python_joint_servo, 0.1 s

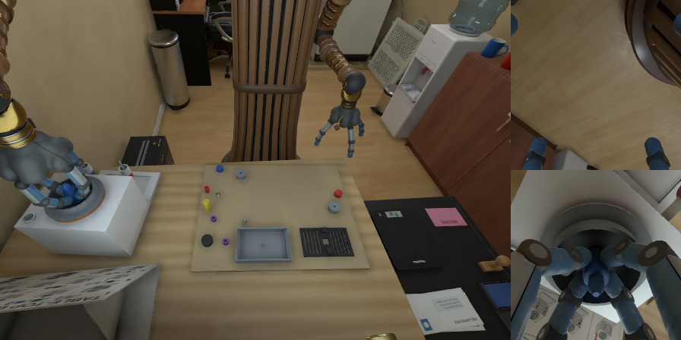R joints 67 90 -107 86 91 -73 -61, 684 -552 983, 0 0 -100, 17 98 0, 21, tips 0 -20 178, 21 0 178, 0 20 178, -20 1 179. L joints 0 -46 9 137 0 -91 95, 201 322 752, 0 11 -99, 20 -97 -10, 195, tips 0 110 179, 110 0 179, 0 -110 179, -110 0 179. Torso joints 423. Base. Camera 1036 -112 1492, -65 4 -76, 1 100 4
right.servo_j([1.165, 1.572, -1.872, 1.492, 1.595, -1.266, -1.073])
right.gripper.move(0.021)
right.move_thumb(0.000, -0.020, 0.178)
right.move_index(0.021, 0.000, 0.178)
right.move_middle(0.000, 0.020, 0.178)
right.move_ring(-0.020, 0.001, 0.179)
left.servo_j([0.006, -0.799, 0.150, 2.398, 0.003, -1.593, 1.665])
left.gripper.move(0.195)
left.move_thumb(0.000, 0.110, 0.179)
left.move_index(0.110, 0.000, 0.179)
left.move_middle(0.000, -0.110, 0.179)
left.move_ring(-0.110, 0.000, 0.179)
torso.move(0.423)
base.move(0.000, 0.000, 0.000)

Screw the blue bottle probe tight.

right.servo_j([1.165, 1.585, -1.879, 1.496, 1.608, -1.261, -0.673])
right.gripper.move(0.006)
right.move_thumb(0.000, 0.001, 0.166)
right.move_index(-0.009, 0.000, 0.159)
right.move_middle(-0.001, -0.010, 0.159)
right.move_ring(0.010, -0.001, 0.158)
left.servo_j([0.006, -0.800, 0.151, 2.405, 0.004, -1.599, 1.665])
torso.move(0.421)
